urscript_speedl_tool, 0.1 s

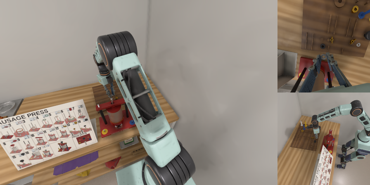R -209 566 560, 4 100 -3, 66 -1 75, 23. Base. Camera 709, 0 70 71, 100 0 0

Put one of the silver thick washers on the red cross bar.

speedl(in_tool([-0.157, -0.002, -0.159, 0.02, -0.12, 0.46]), a=5)
rq_move(221)
set_base([0.000, 0.000, 0.00])
